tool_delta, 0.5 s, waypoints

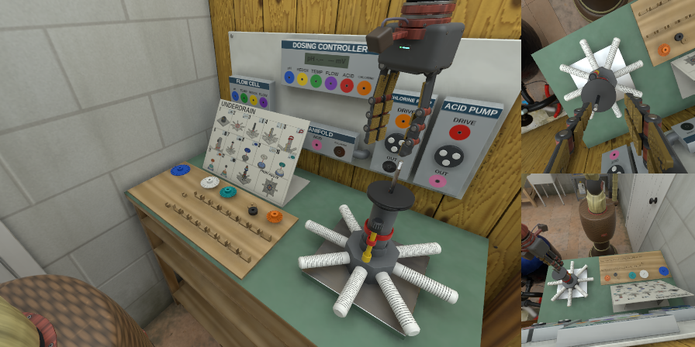R 230 204 407, 1 100 1, -47 0 88, 53. Base. Camera 571, -2 56 83, 100 3 0

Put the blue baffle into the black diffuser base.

R578679554500500488500 B500500500
